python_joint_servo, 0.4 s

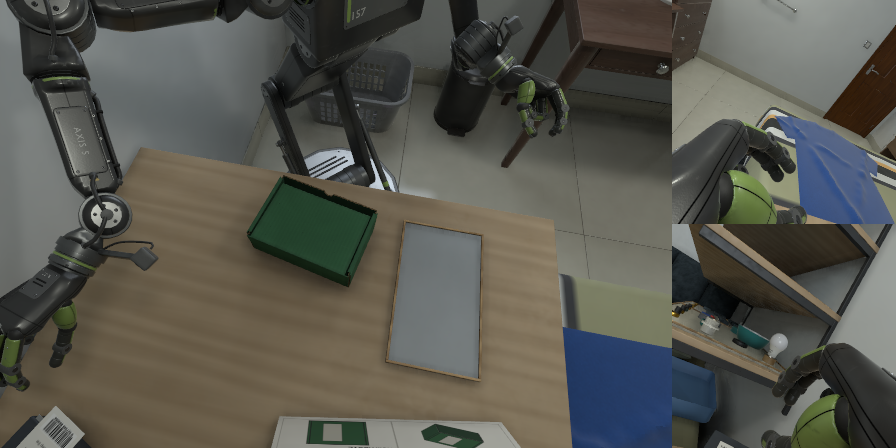R joints 20 102 -55 87 -10 -46 138, 405 -783 251, 47 -55 -69, 30 -64 71, 31, tips 15 24 124, 24 70 125, 6 70 126, -10 40 66, -22 39 60. L joints 14 20 -36 136 -31 -90 120, 477 146 238, 83 -37 -41, -41 -91 0, 31, tips 15 -24 125, 23 -70 125, 6 -70 125, -10 -40 66, -21 -39 59. Torso joints 434. Base. Camera 670 -483 798, -38 26 -89, 54 84 2
right.servo_j([0.354, 1.784, -0.956, 1.523, -0.169, -0.796, 2.402])
right.gripper.move(0.031)
right.move_thumb(0.015, 0.024, 0.124)
right.move_index(0.024, 0.070, 0.125)
right.move_middle(0.006, 0.070, 0.126)
right.move_ring(-0.010, 0.040, 0.066)
right.move_little(-0.022, 0.039, 0.060)
left.servo_j([0.250, 0.346, -0.628, 2.376, -0.536, -1.571, 2.102])
left.gripper.move(0.031)
left.move_thumb(0.015, -0.024, 0.125)
left.move_index(0.023, -0.070, 0.125)
left.move_middle(0.006, -0.070, 0.125)
left.move_ring(-0.010, -0.040, 0.066)
left.move_little(-0.021, -0.039, 0.059)
torso.move(0.434)
base.move(0.000, 0.000, 0.000)

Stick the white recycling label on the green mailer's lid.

right.servo_j([0.354, 1.774, -0.951, 1.492, -0.152, -0.798, 2.390])
right.move_thumb(0.014, 0.023, 0.124)
right.move_middle(0.006, 0.070, 0.125)
right.move_ring(-0.010, 0.041, 0.066)
right.move_little(-0.021, 0.039, 0.059)
left.move_little(-0.021, -0.039, 0.058)
